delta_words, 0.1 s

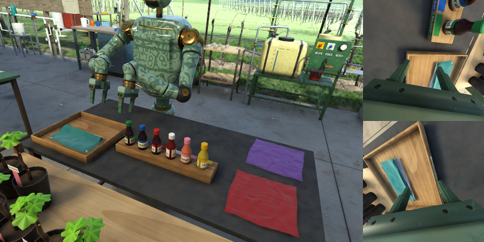R -440 523 1151, -14 95 -27, 48 31 82, 71. L -263 520 1050, -14 95 -27, -48 -31 -82, 69. Base. Camera 666, 3 48 88, 100 -5 0

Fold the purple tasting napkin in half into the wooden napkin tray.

R right 43 down 9 away 13 tipaway 4 cw 3 tipright 3 close 5 L right 36 down 9 away 3 tipaway 4 cw 3 tipright 3 close 3 B500500500
